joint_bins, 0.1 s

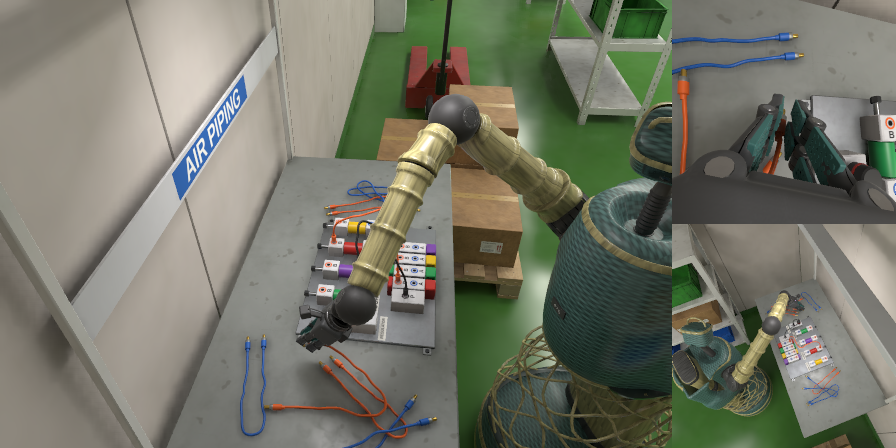R joints 135 3 37 92 -74 -59 -79, 854 -11 76, 45 -34 -83, -54 -84 5, 13. Torso joints 475. Base. Camera 881 755 1078, -11 -76 -64, -98 17 -4

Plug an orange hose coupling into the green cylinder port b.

129 137 124 124 154 127 109 0 129 128 128 128
